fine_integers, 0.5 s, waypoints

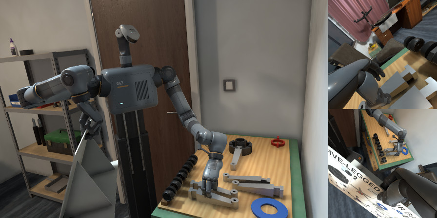R 481 -291 1234, -11 -49 -87, 18 85 -50, 0, tips 17 40 123, 24 53 125, 6 53 124, -14 43 56. L 597 165 895, 0 0 -100, -66 75 0, 48, tips 17 -15 124, 26 -79 125, 6 -79 125, -13 -40 67. Base. Camera 1372 -295 1545, -90 33 -28, 37 92 -10
48120,-29136,123432,-3188,-29654,7934,0,1697,4011,12329,2401,5300,12462,560,5324,12403,-1359,4321,5631,59662,16480,89491,11123,-29323,50,4774,1670,-1467,12371,2646,-7893,12478,560,-7889,12516,-1311,-4027,6664,0,0,0

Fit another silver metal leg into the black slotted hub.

48106,-29111,123519,-3190,-29639,7976,0,2537,8114,9823,2202,2710,10971,560,3810,11569,-1351,4329,5633,59822,16218,86736,11134,-29326,51,4802,1663,-1488,12370,2688,-7980,12474,560,-7893,12512,-1323,-4039,6626,13,0,1
